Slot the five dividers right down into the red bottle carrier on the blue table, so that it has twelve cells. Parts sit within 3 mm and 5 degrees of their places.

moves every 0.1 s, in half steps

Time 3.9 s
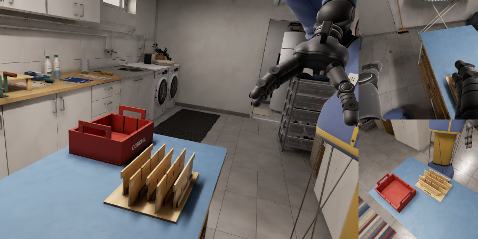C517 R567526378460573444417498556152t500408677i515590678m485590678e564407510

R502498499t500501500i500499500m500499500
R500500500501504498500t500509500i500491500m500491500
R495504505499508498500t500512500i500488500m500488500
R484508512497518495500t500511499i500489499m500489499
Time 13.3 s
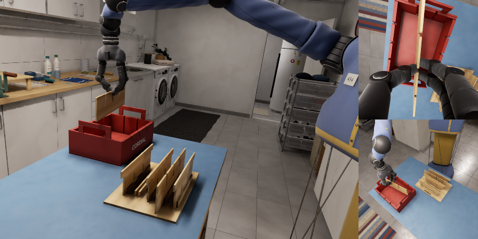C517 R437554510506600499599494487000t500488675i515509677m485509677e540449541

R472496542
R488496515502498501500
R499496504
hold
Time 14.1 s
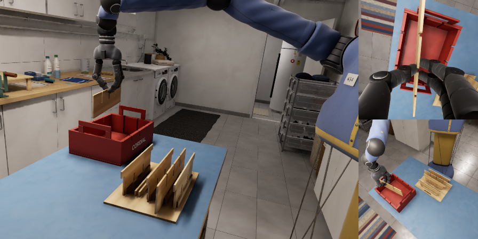C517 R433554517506600499599494489000t500488675i515509677m485509677e538452539

hold
hold
hold
R507506498498502499500
R507516498498504499500
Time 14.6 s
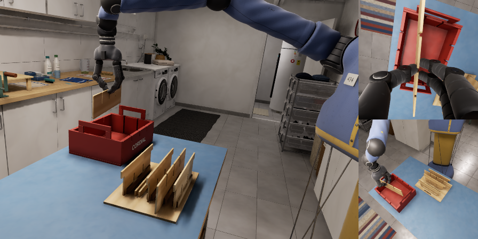C517 R433556516506600498599494488000t500488675i515509677m485509677e538452539

R504530499498506499500
R504538499498508499500
R505544497500514500500
R505542497500520500500
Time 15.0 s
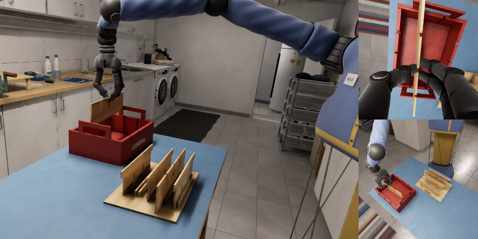C517 R433563516506600497598493482000t500488675i515509677m485509677e537457542

R505532497500520500500
R504522499500514500500
R504508499
R504500499
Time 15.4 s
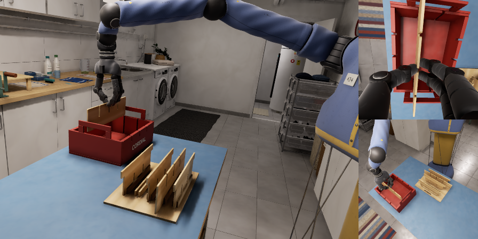C517 R433569516506600497596493472000t500488675i515509677m485509677e536461544

R505496497
hold
hold
R502496499500502500500
R502498499
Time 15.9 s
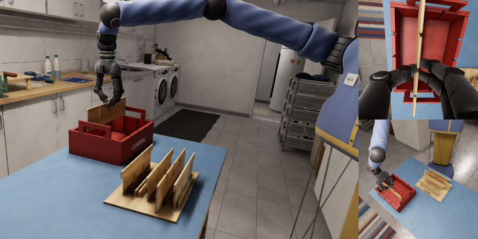C517 R433569516506600497596493471000t500488675i515509677m485509677e536461544

R502502499
R505508497
R505512497
R504520499
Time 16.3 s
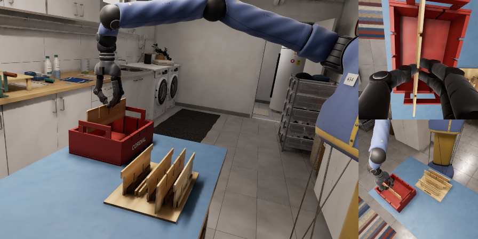C517 R433571516506600497595493471000t500488675i515509677m485509677e536463544

R504532499
R504542499
R502548499
R503550497
